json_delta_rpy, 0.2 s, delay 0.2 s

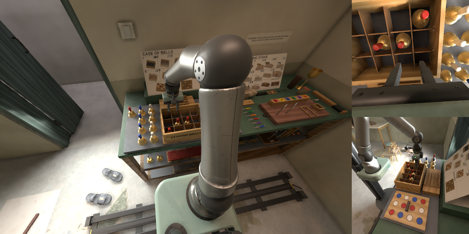R 500 61 167, 0 0 -100, 0 100 0, 40. Camera 7 136 702, 62 -12 -77, -18 -98 0

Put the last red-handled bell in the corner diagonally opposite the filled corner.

{"arm": {"position": {"x": 18.6, "y": 41.0, "z": -2.2}}}
